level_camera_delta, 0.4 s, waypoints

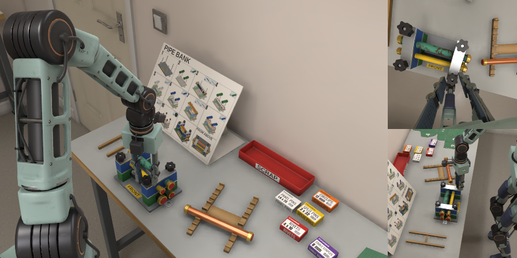R -138 849 831, 0 100 -1, 96 0 -29, 38. Base. Camera 974, 0 63 78, 100 0 0

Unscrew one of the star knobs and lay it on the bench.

R500500500500501500483 B499500500
